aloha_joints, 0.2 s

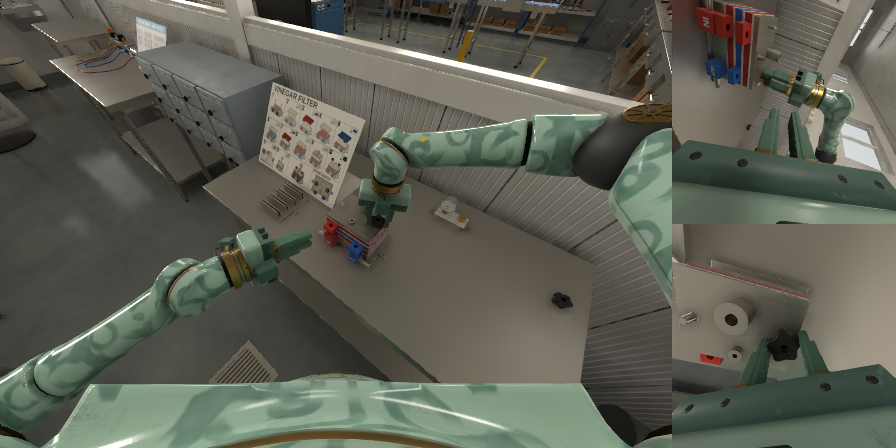R joints 96 23 -112 87 -110 81 52, 488 -111 128, 0 0 -100, -20 -98 0, 37. L joints 6 46 -37 134 -147 25 -93, 374 63 212, 56 -81 -18, 18 -9 98, 13. Torso joints 413. Base. Head 0 52. Camera 117 -1 593, 61 0 -79, 0 -100 0
[0.107, 0.809, -0.638, 2.346, -2.560, 0.440, -1.616, 0.12, 1.668, 0.403, -1.958, 1.526, -1.925, 1.415, 0.909, 0.34, 0.413, 0.000, 0.000, 0.000, -0.001, 0.909]

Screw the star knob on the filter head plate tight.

[0.107, 0.809, -0.639, 2.345, -2.559, 0.440, -1.616, 0.12, 1.657, 0.408, -1.939, 1.526, -1.943, 1.431, 1.094, 0.25, 0.413, 0.000, 0.000, 0.000, -0.001, 0.909]
